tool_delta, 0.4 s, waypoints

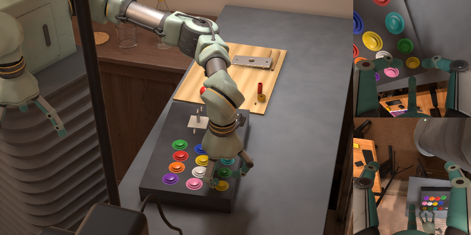R -364 748 942, 0 100 0, 67 0 74, 142, tips 0 -82 147, 71 41 147, -71 41 147. L 68 940 965, 0 100 0, 100 0 -8, 43, tips 0 30 133, 26 -14 132, -25 -14 133. Base. Camera 1022, -3 61 79, 100 5 0

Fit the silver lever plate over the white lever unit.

R501500500500500500500 L550507453500500500503t500501500i502499500m498499500 B500500500
